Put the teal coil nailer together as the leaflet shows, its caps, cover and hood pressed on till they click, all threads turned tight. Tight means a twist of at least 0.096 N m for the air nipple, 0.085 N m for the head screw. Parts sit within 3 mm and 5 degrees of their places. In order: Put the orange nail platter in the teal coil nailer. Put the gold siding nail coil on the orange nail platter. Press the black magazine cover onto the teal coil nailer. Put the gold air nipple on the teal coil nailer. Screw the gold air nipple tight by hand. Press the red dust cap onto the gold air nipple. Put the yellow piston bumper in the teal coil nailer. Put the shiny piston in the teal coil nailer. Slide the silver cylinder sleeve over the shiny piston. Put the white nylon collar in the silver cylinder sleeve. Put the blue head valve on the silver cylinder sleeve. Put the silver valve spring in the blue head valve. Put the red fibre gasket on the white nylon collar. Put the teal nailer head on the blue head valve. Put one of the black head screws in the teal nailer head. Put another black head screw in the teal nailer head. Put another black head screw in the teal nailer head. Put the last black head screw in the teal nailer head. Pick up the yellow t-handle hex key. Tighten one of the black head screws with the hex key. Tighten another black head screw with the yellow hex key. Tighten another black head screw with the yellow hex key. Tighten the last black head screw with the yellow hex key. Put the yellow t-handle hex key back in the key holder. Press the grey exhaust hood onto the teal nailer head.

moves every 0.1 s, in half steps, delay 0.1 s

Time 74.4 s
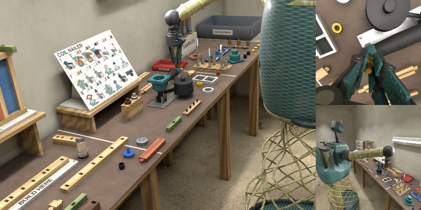C525 R510671756500600500403500477013e619573786

R494498501502604501500
R494498501502604501500
R494498501502606501500
R494498501500606500500
R494498501500604500500
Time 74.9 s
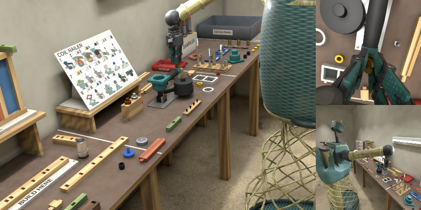C525 R510671756500600500425500566013e618572785

R494498501502604501500
R494498501502606501500
R494498501502604501500
R494498501502604501500
R494498501502606501500e495488497
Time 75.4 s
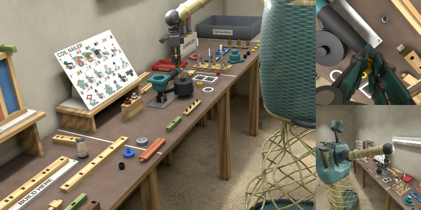C525 R510671756500600500511500599013e617568784

R494498501502606501500
R494498501500604500500
R494498501500604500500
R494498501502604501500
R496498502503604499500
